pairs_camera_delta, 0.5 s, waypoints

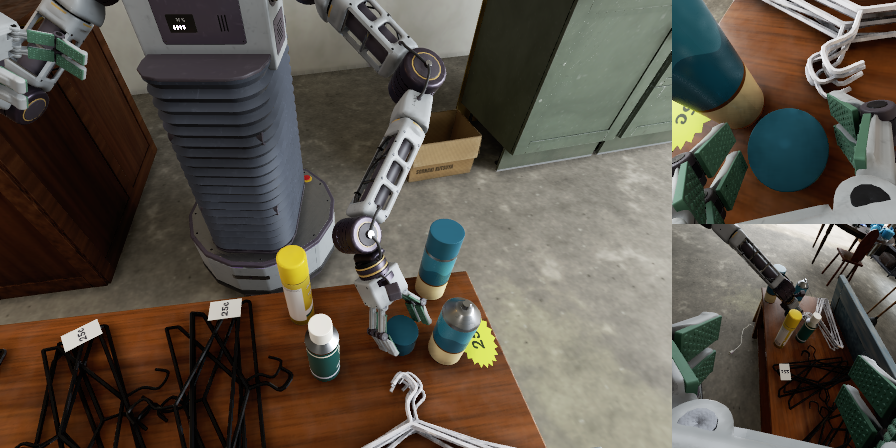R -441 -227 550, 83 50 25, -18 66 -73, 112. L 142 223 717, 44 87 20, -76 48 -44, 88. Camera 730, -2 -68 -73

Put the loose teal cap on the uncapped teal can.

R: position x=+0 y=+0 z=+0 rotation rx=+0.1 ry=+0.0 rz=+0.0 | L: position x=-1 y=-5 z=-6 grip=-23
